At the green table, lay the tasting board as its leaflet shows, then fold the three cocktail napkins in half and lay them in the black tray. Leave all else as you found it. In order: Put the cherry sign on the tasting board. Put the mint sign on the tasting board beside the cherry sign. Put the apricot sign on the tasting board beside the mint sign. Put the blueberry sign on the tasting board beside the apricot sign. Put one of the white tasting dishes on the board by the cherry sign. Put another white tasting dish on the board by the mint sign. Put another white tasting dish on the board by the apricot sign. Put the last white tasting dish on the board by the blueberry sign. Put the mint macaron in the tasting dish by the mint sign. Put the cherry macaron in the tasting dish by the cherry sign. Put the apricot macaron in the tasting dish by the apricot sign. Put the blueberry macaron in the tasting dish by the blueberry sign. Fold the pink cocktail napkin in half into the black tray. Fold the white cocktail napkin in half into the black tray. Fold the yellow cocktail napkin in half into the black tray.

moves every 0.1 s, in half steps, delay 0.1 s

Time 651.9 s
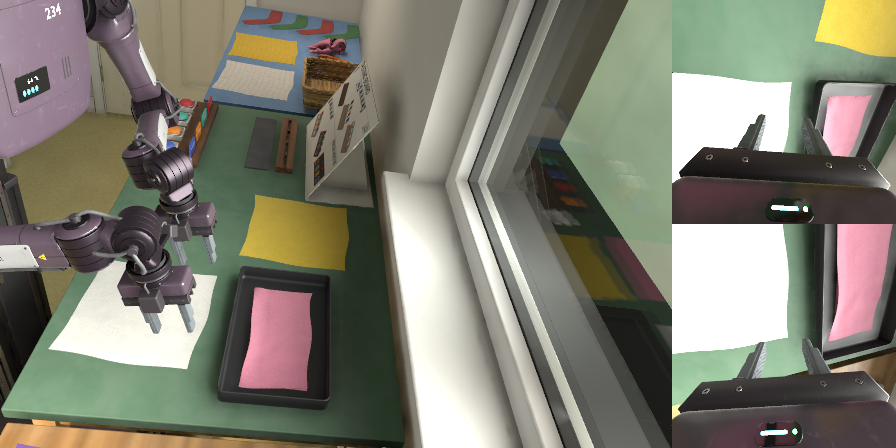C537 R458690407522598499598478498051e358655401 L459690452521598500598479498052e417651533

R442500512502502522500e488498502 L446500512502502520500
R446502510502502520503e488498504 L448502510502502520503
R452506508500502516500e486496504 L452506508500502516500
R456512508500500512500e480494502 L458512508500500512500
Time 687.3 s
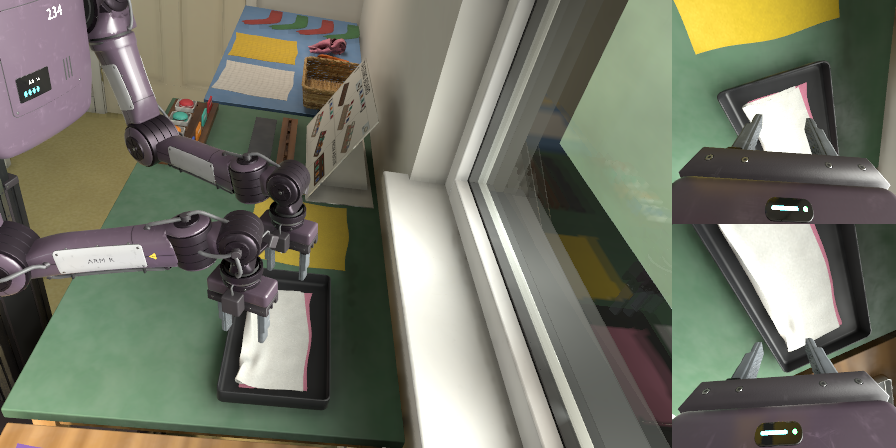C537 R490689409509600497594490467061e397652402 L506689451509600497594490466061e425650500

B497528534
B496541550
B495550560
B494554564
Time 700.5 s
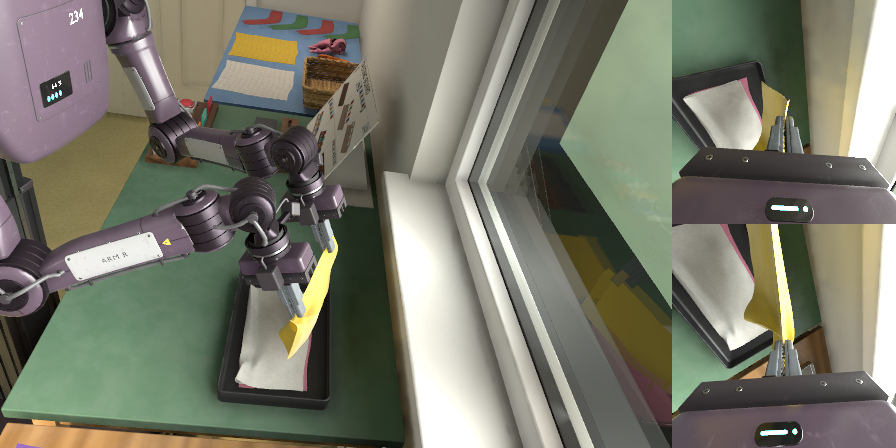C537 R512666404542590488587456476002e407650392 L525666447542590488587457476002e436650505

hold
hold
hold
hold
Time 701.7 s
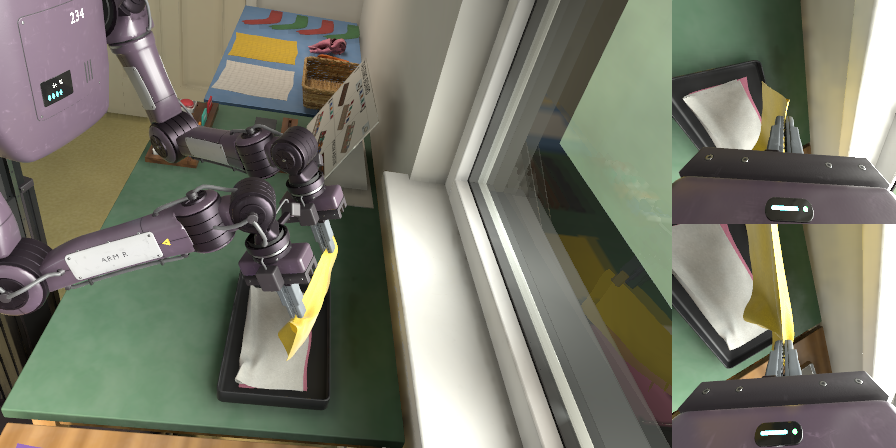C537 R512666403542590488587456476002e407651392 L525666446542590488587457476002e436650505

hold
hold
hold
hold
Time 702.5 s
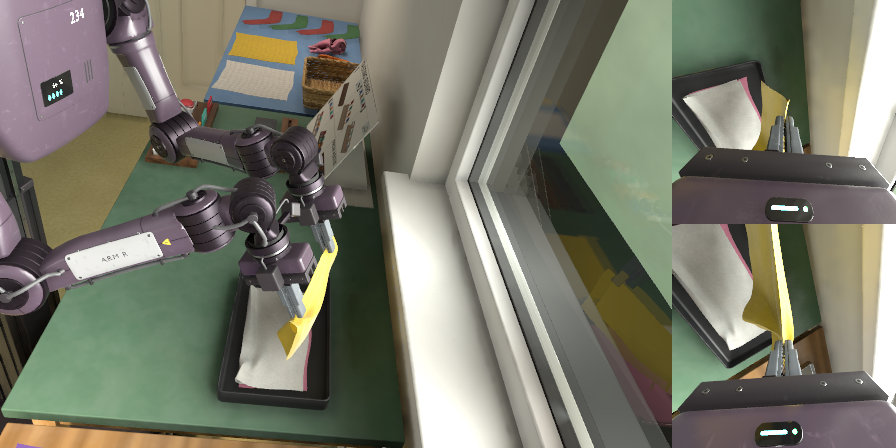C537 R512666403542590488587456476002e407651392 L525666446542590488587457476002e436650505

hold
R492498500500498502500 L488500504500498500500
R484498500500496502500 L478500504500496502500
R476500500500496502500 L468500504502496504500
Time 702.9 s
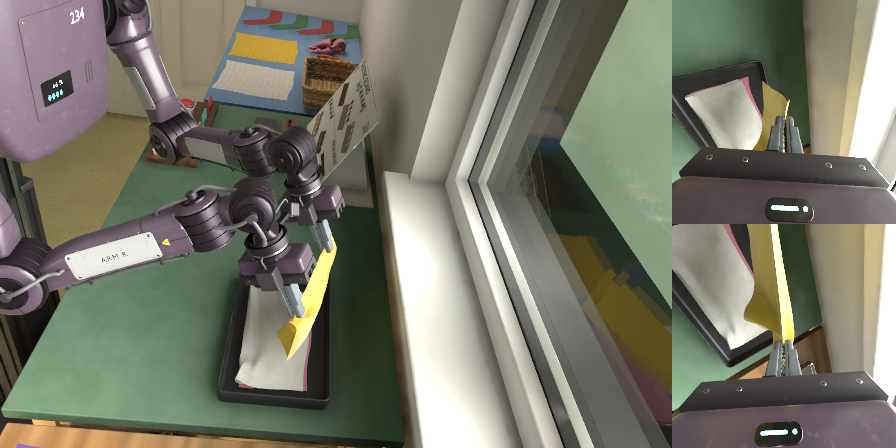C537 R512666403541590489587457477002e406651393 L523666446542590489587457477002e436650506

R470502498500494504500 L462500504502494504500
R468500498502492506500 L456500503502492504500
R464500500502490506500 L450502505502490506500
R460502499500490506500 L444502505502488508500
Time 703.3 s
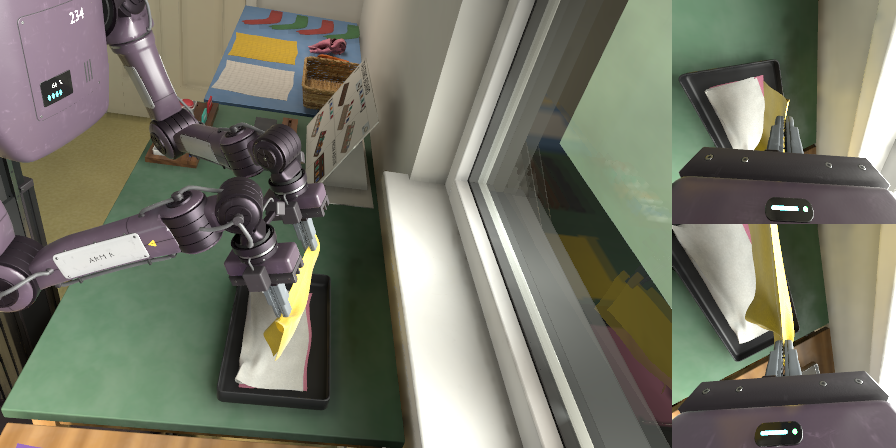C537 R506667403539592492590460481002e402652395 L515667447539592492590460481002e435651510

R458502499500490508500 L440502505502488508500
R458502499500488508500 L440502503502488506500
R458502499500488506500 L440502503502488506500
R458502499500490506500 L440500503500488508500
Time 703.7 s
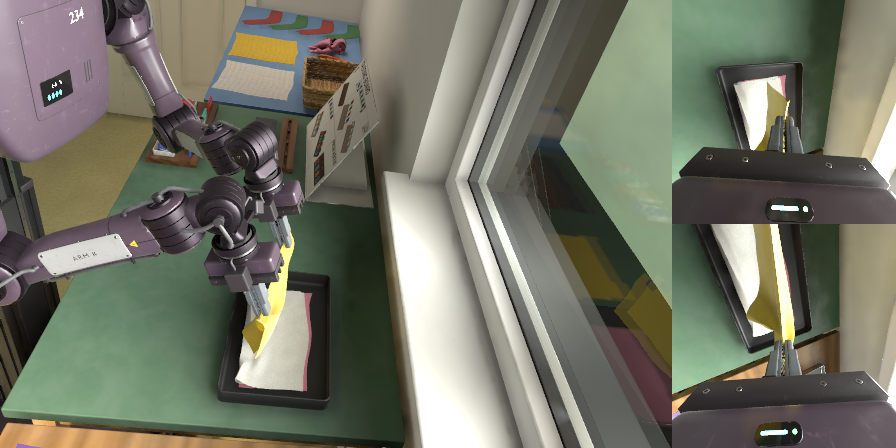C537 R497667403535594496593465489002e396654399 L502667447536593496593464489002e435651516

R458502499500490508500 L440502503500488508500
R460502499500488508500 L440502503502486508500
R460502499500488508500 L442502503502488508500e506496514
R460504499500490510500 L446502501500490510500e502498508
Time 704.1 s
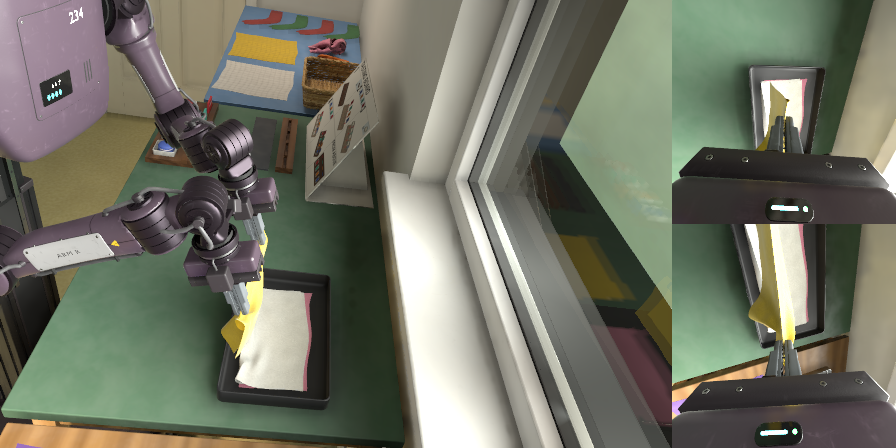C537 R488668403530595499595470497002e391656403 L489668448531595499595469497002e435650521

R458504501500494510500 L448506503500494512500
R456508499500498514500 L450508501502496514500
R454512499500500516500 L450512501502498516500
R460520499498500516500 L458520499500500516500
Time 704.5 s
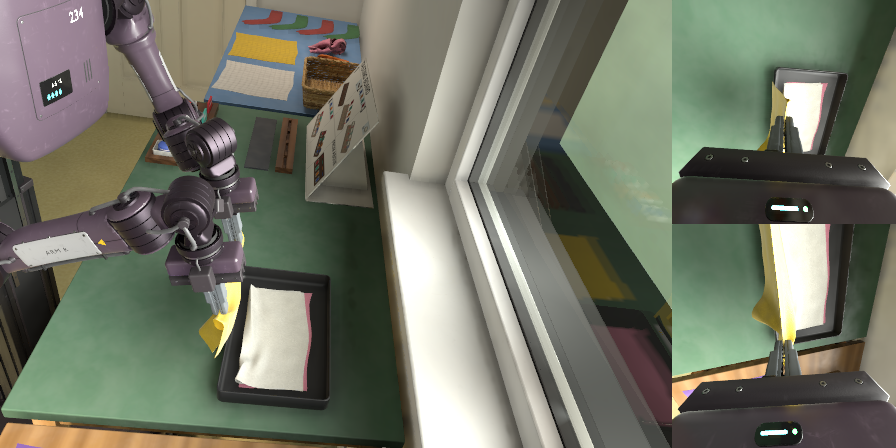C537 R478670403520598501598480501002e385656406 L477670448520598500598480501002e432651522

R468528500498500514500 L470526502500500514500
R480530498500500510500 L482530502500500510500
R490528498500500508500 L490528502500500508500
R494522500 L494522502
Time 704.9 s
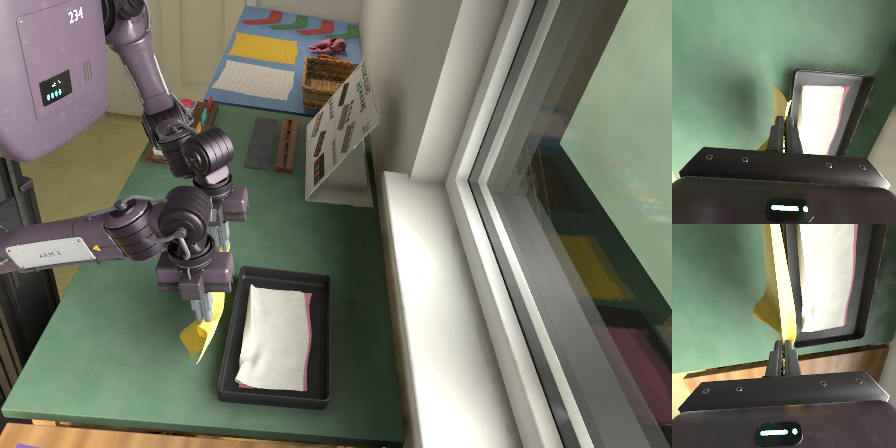C537 R473676403512599501599488501002e383656406 L473676448512599500599488501002e427653521

R496516500498500504500 L496516502502500502500
R498508500 L498508502
R500502500500500500500 L500502502500500500500
hold
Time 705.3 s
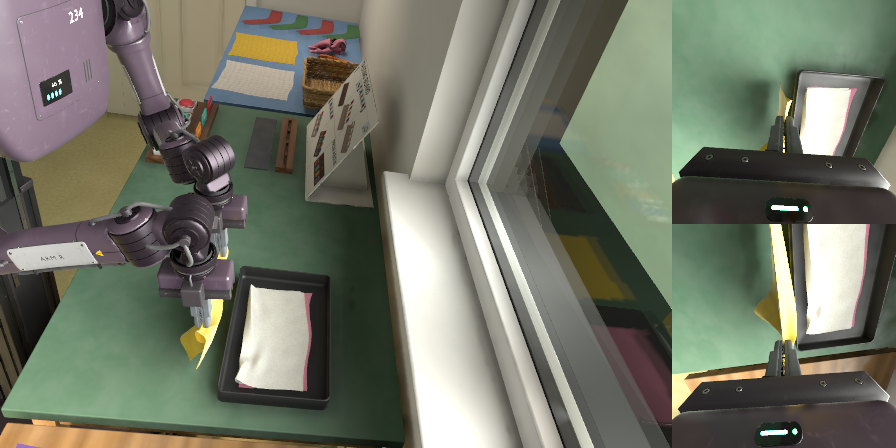C537 R473679403510600500600490502002e383656405 L472679448510599500599490501002e425653520

hold
hold
hold
hold
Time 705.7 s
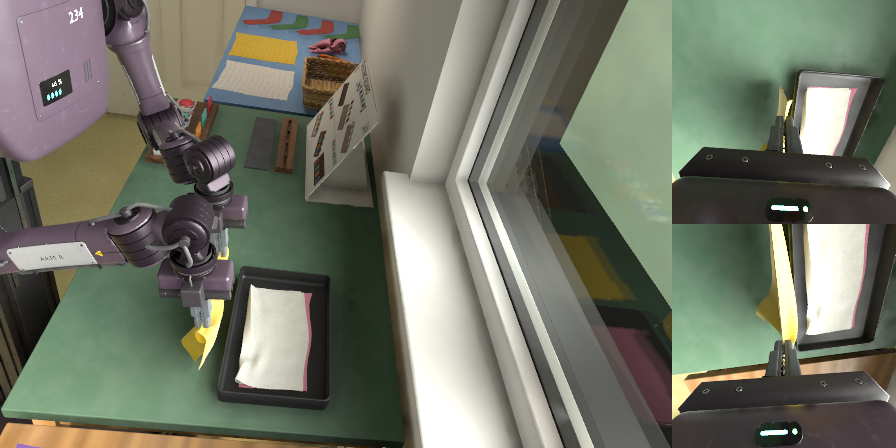C537 R473679403510600500600490502002e383656406 L472679448510599500599490501002e425654520

hold
hold
hold
hold
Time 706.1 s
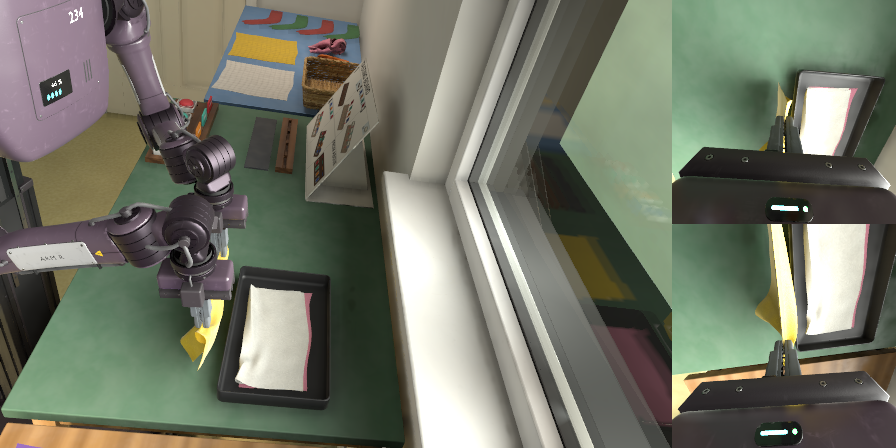C537 R473679403510600500600490502002e383656406 L472679448510599500599490501002e425654520

hold
hold
hold
hold
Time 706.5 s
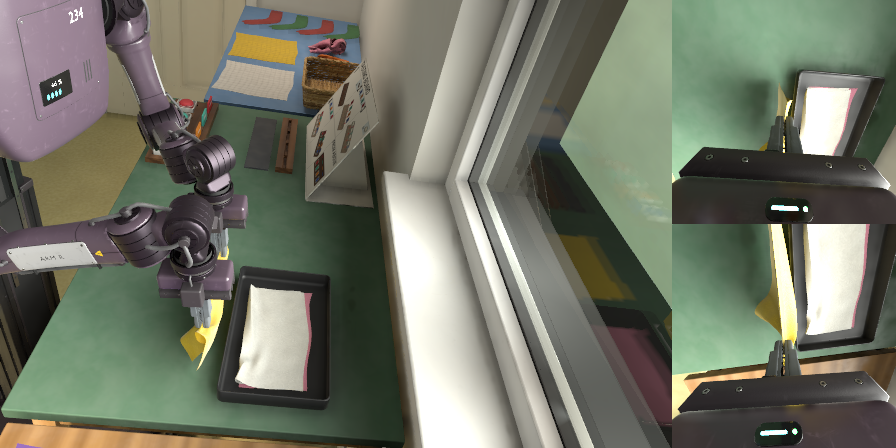C537 R473679403510600500600490502002e383656406 L472679448510599500599490501002e425654520

hold
hold
hold
hold
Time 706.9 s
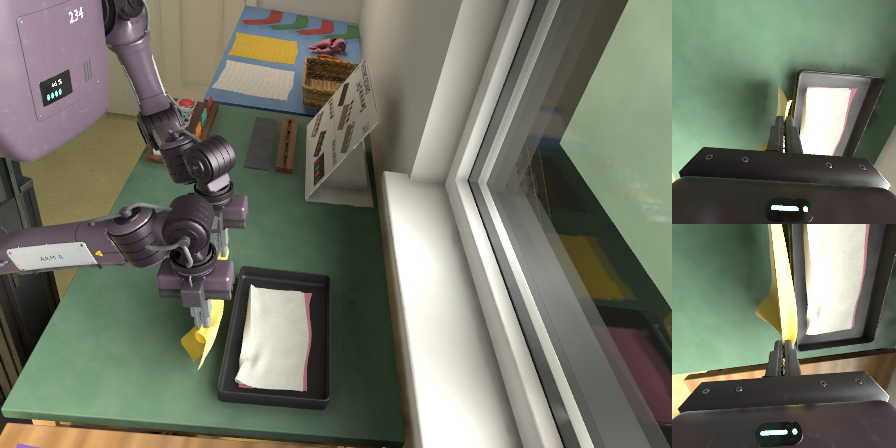C537 R473679403510600500600490502002e383656406 L472679448510599500599490501002e425654520

hold
hold
hold
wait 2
R502500500 L502502500
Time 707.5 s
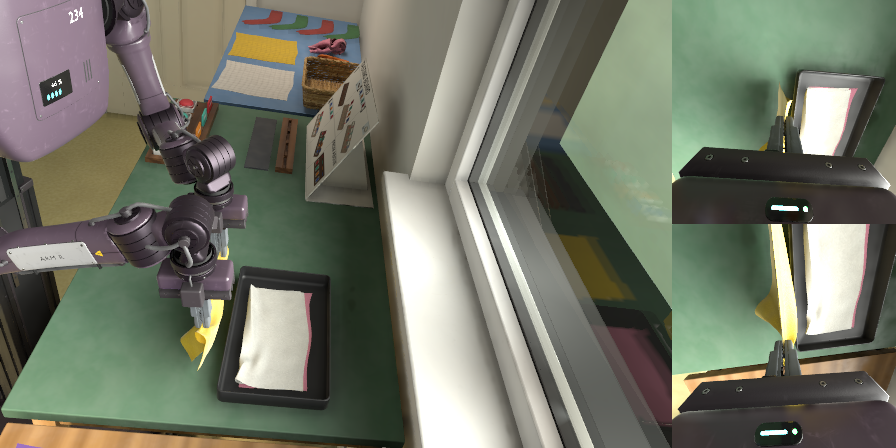C537 R473679403510600500600490502002e383656406 L472679448510599500599490501002e425654520

R506504500 L506506500500500502500
R510508500500500502500 L510508502
R512512500 L512510502500500502500
R516512500500502502500 L516512502500500502500
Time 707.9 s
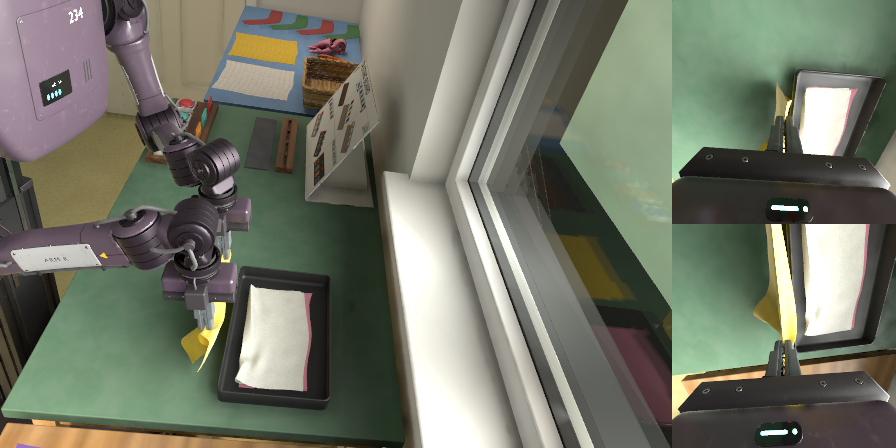C537 R475681403509600501600491502002e385656406 L474681448509600500600491501002e424654518

R520510498498502504500 L518512502500500504500
R522510498498500504500 L520510500502500504500
R524510500500500504500 L524510500502500504500
R524510500500500506500 L526510502500500504500
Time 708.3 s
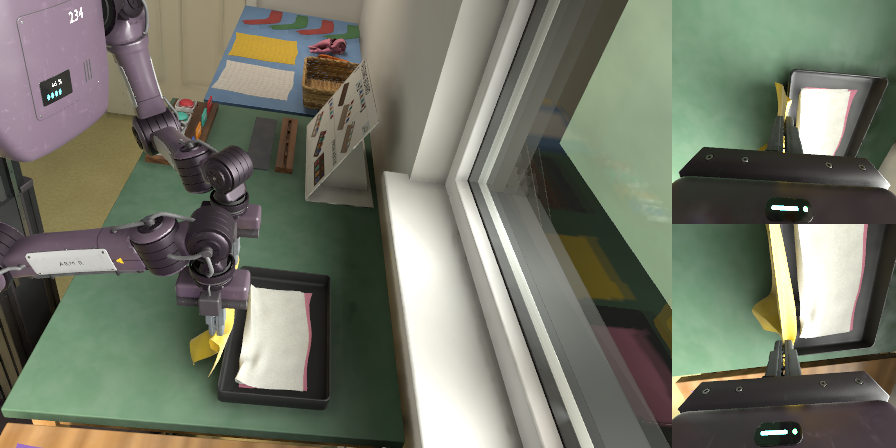C537 R479683403506600500600494501002e389656405 L478683447506600500600494501002e424654515

R524508500 L526510502500500506500
R526508500500500504500 L526508502
R526510500500500504500 L526508502500500504500
R524510500498500504500 L526508502500500504500
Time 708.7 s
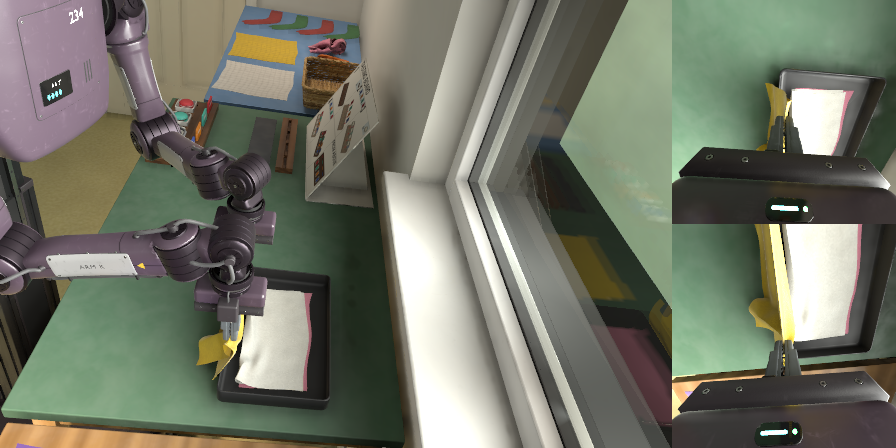C537 R485686403502600501600498501002e396654405 L485686448502600500600498501002e424654510

R524508498498500504500 L526508500500500504500
R524508498500500506500 L524510500500500504500
R524510500500500506500 L524510502500500506500
R524512500500500506500 L526510502500500506500
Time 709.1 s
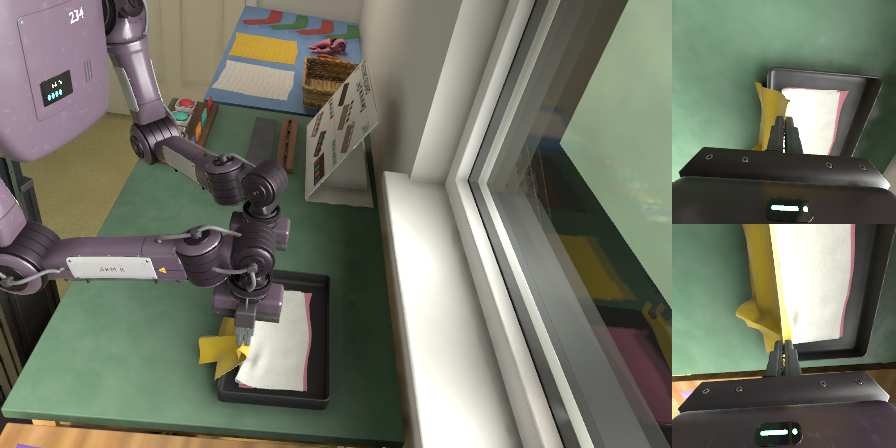C537 R491688403497600500600503501002e403653404 L490688448498600500600502501002e426654506

R524512500500500506500 L524512502500500506500
R524512500498500504500 L524512502502500506500
R524512500498500504500 L524512502502500506500
R524512500500500506500 L524512502500500504500
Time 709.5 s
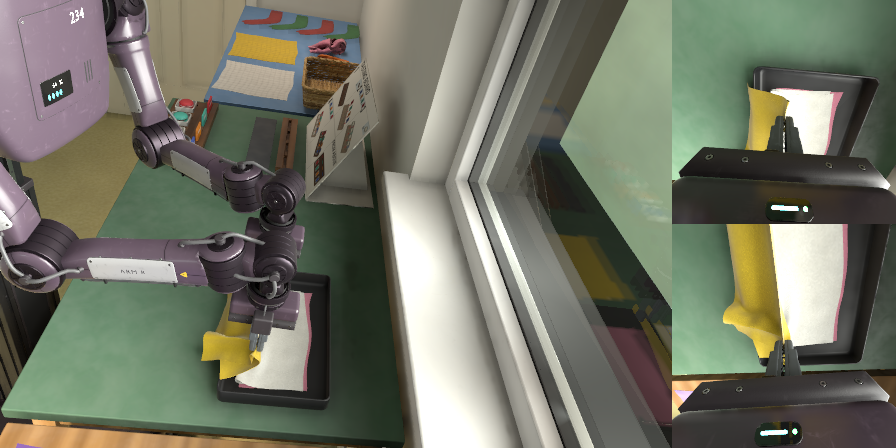C537 R497691403493600500600507501002e410650404 L496691448492600500600508501002e429652500

R522512500500500506500 L524512502500500504500
R522512500498500506500 L524512502500500506500
R522514500500500506500 L524512502500500506500
R522514498500500506500 L522514500500500506500
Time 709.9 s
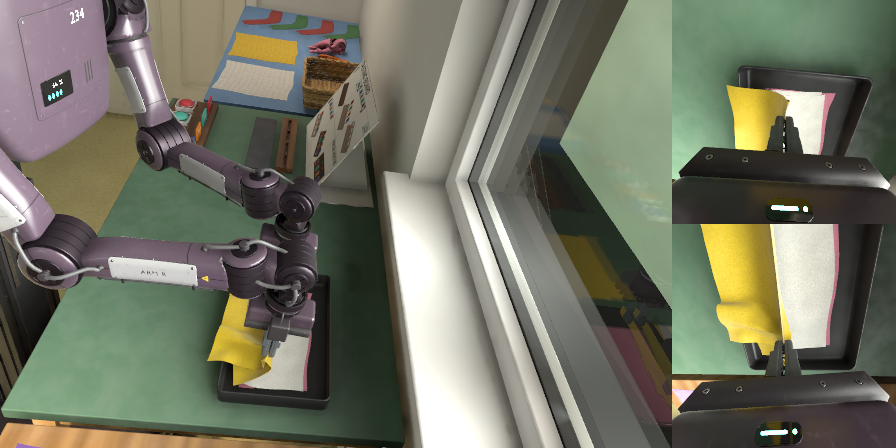C537 R502694403488599500599512501002e417646403 L502694448488599499599512501002e432650496

R522514498500500506500 L522514502500500506500
R522514500498500506500 L522514502500500506500
R522514500498500506500 L522514502502500506500
R522514500500500506500 L522514502502500506500
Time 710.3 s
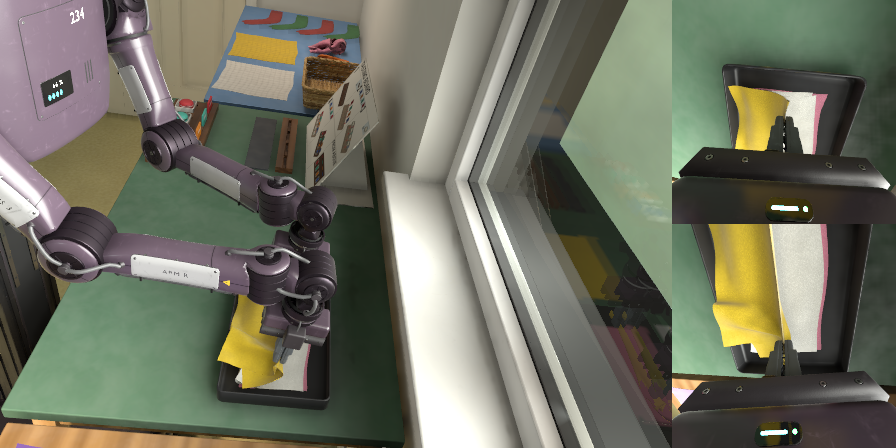C537 R508698403482598500598518501002e425641403 L507698448483598499598517501002e436647491

R520516500500500506500 L522516502500498506500
R520516498500500504500 L522516502500500504500
R518512498500500504500 L520512502500500504500
R514510500 L514510502500500504500
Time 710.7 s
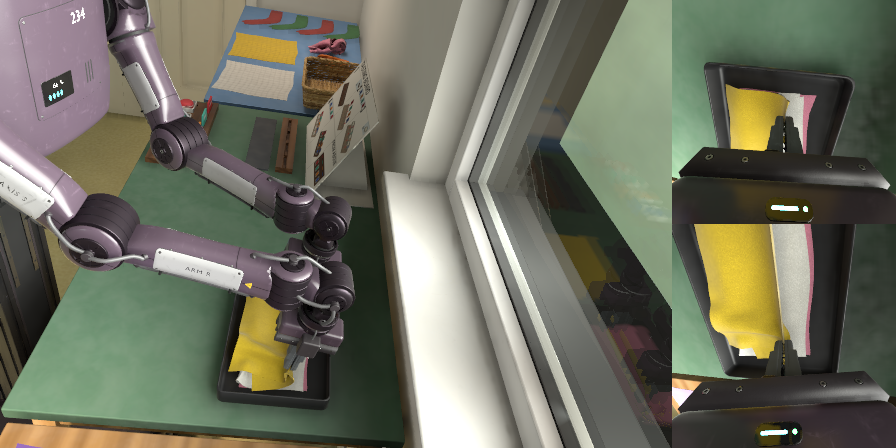C537 R513702403478598500598522501002e434633402 L512702448478598500598522501002e442643488

R510508500498500502500 L512508502
R506506498498500502500 L508506502502500502500
R502502498500500502500 L506504502
hold
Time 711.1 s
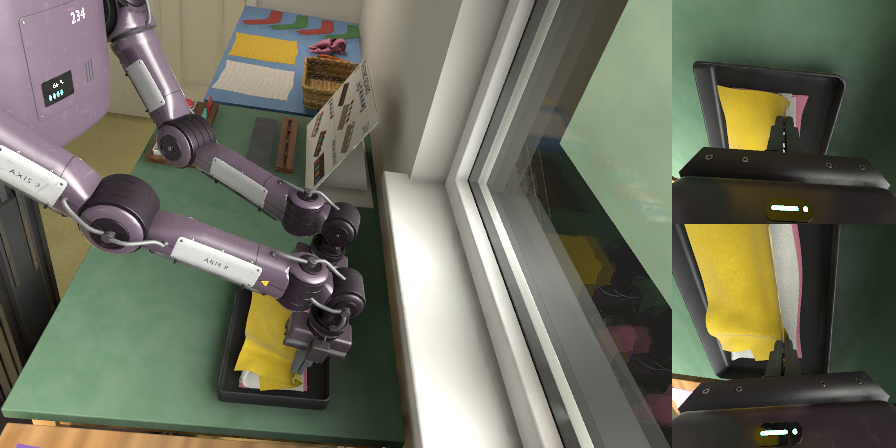C537 R516705403476597500597524501002e442623402 L515704448475597500597525501002e446639486

L500498504500500500500
hold
hold
R490488500498500498500 L496490504500500498500
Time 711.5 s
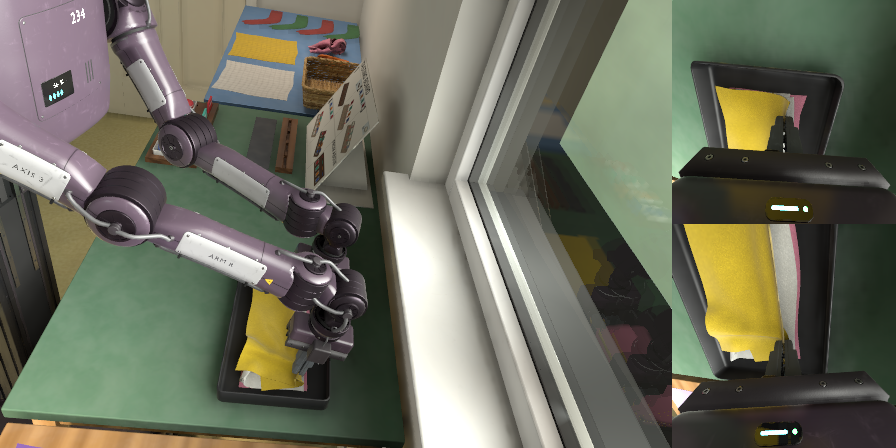C537 R516705403475597500597525501002e444619402 L515704448475597499597525501002e447639485

R486480500498500496500 L492482504500500496500
R480474500500500496500 L488474502502500494500
R478466500500500494500 L486468502502500494500
R478460498500502492500 L486462502500502492500
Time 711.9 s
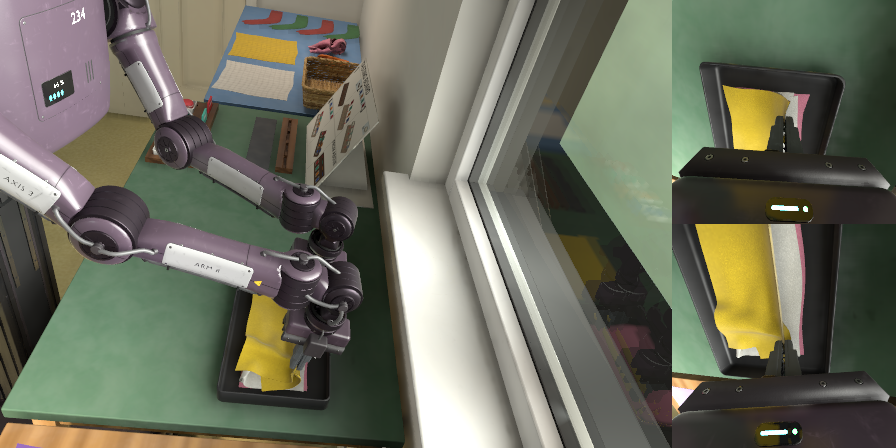C537 R515700403478598500598522501002e438628402 L514700448479598500598521501002e444641487

R476458500500502492500 L482456502500502492500
R476454500498502492500 L480452502500502492500
R474450500498502492500 L480452502500502490500
R470452500500502490500 L476454502500502490500
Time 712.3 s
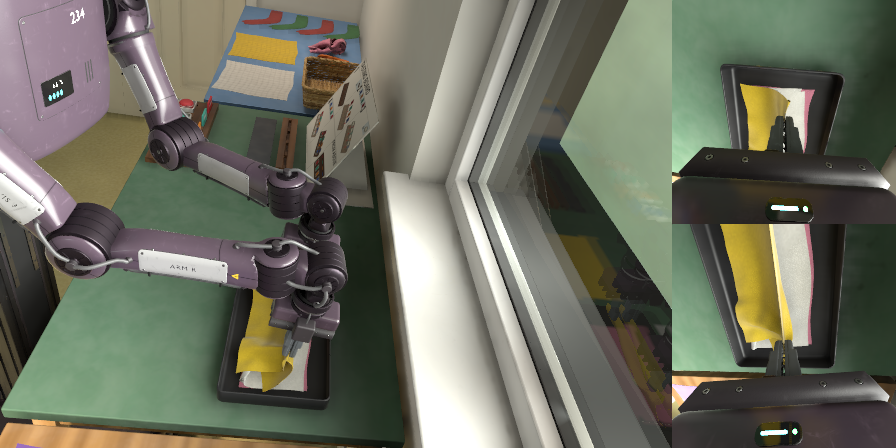C537 R510690403486599500599514499002e426640403 L510690448486599500599514499002e439646492

R466454498500502490500 L472456500500502490500e496510524
R458460497498504490500 L468460500500504488500e494510528
R454464497498506488500 L464464500500506488500
R448468495498506486500 L460468497500506488500
